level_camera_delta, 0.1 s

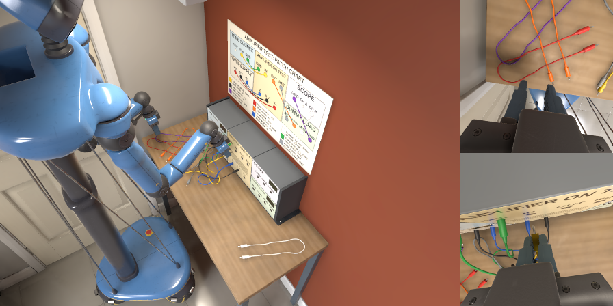R -15 1135 1019, 33 92 21, 52 0 -85, 11. L -392 1167 1212, 12 99 7, 51 0 -86, 30. Base. Camera 1318, 0 74 67, 100 0 0

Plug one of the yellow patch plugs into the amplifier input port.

R509500506500500499489 L500500500 B500500500
